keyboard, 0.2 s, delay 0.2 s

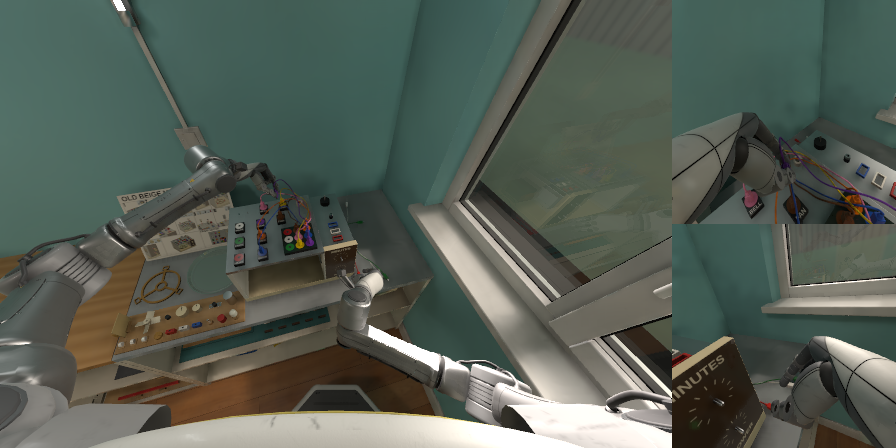R 88 718 393, -26 75 61, 92 0 39, 11, tips 15 31 134, 17 70 135, 7 47 80, -11 43 71. L -208 501 583, 45 89 -5, -17 3 -99, 0, tips 17 -40 134, 18 -62 135, 7 -49 67, -11 -47 60. Base. Head 0 49. Camera 1635, 0 75 66, 100 0 0

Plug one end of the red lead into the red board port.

R> d8 f36 w15 k2 e1 l1 x1 L> a26 f6 s13 q4
